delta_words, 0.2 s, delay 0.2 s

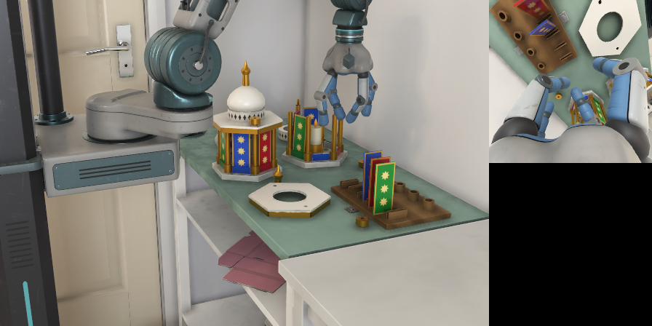R 221 369 1399, -1 100 0, -60 0 80, 8, tips 0 -14 158, 64 0 158, 0 13 157, -64 0 157. Base. Camera 1304, 0 33 95, 100 1 0

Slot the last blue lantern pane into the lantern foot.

R right 35 down 1 near 85 cw 11 close 1t500501500i500500500m500500500r500500500 B500500500
